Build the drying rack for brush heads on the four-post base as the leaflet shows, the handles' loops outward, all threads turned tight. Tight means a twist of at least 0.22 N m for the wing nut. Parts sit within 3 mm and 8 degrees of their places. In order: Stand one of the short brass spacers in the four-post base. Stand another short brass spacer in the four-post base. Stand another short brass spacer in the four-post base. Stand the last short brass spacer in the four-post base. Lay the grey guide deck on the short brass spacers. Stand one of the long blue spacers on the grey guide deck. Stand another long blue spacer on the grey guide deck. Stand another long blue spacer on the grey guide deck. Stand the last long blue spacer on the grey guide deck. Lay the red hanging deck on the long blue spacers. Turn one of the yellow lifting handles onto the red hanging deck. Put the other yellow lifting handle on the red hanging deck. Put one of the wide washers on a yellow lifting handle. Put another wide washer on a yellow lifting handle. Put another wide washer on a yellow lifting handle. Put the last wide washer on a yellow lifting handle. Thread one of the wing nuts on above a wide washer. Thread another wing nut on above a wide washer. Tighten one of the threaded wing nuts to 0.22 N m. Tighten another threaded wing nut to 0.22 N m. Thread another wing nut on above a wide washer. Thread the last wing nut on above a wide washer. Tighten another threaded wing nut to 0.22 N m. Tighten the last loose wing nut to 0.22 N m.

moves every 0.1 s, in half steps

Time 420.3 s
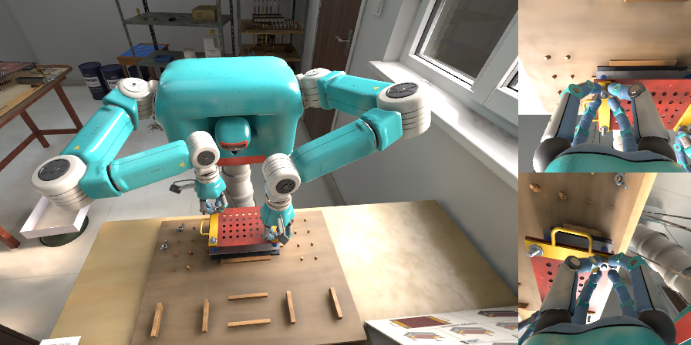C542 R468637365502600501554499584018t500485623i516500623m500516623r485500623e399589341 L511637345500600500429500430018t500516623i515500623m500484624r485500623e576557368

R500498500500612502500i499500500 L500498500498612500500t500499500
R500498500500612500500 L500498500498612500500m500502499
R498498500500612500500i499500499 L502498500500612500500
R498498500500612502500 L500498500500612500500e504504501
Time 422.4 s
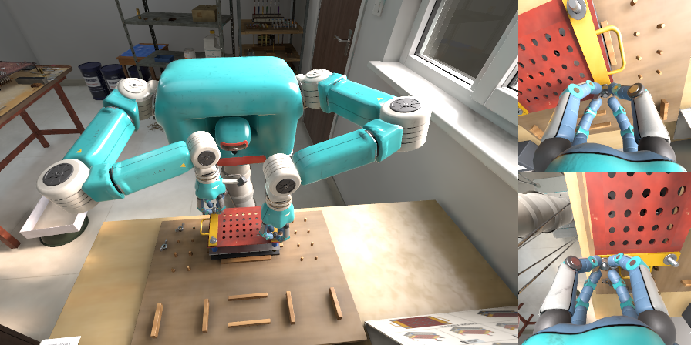C542 R469637365501600500432501427018t500485623i515500623m500516623r484500624e399592342 L511637345499600500583501556017t500516623i515500623m500485623r485500623e579565367

R498482502500454500500 L500482500500454500500t500499499
R500472500500412500500i498500499 L500472500500412500500
R500478502500392500500 L500478502500392500500e494480501
R500490502500390500500i501500500r499500501 L500490502500390500500e494480501
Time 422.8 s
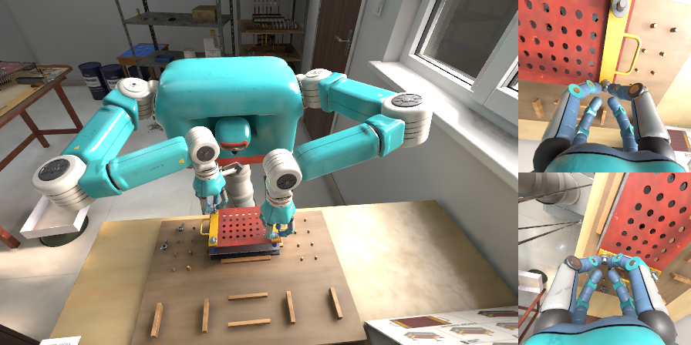C542 R468634365501600501480501402018t500485623i514500623m500516623r485500623e400589341 L512634345499600500541500591016t500515623i515500623m500485623r485500623e579562368

R500496502500390500500 L498498502500390500500t500501501
R500498502500390500500 L500498502502390500500
R500498502500388500500 L500496502500388500500
R500498502500388500500 L500496502500388500500e496486501
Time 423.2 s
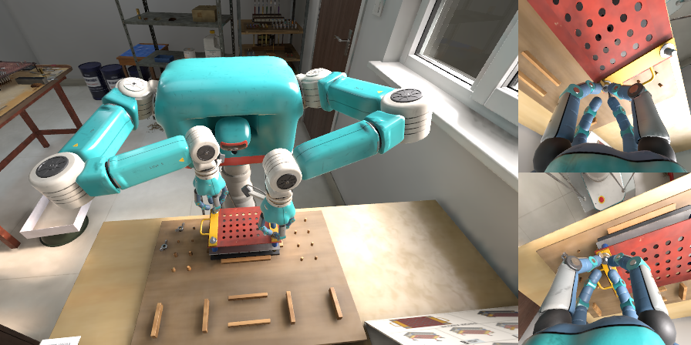C542 R468633365501600500559500419018t500485623i515500623m500516623r484500624e400587341 L511633345500600500460500592017t500516623i515500623m500485623r485500623e578560368

R500496502500388498500 L499498504500388500500
R500496502500388498500 L500498502500388500500
R500498502500388500500 L500498502500390500500
R500498500500390500500 L500496502500390500500e496486501
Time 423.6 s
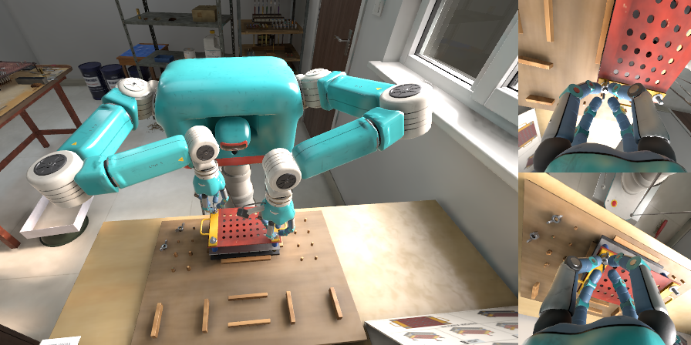C542 R468633365501600501599499490018t500485623i515500623m500516623r484500624e399586341 L511634345500600500405500533017t500516623i515500623m500485623r485500623e577558368

R500498500500388500500 L500496502500388500500
R500498502498388500500 L500498502500388500500
R500498502498388500500 L500498502500388500500e494486501
R500496502500388500500 L500496502500388500500
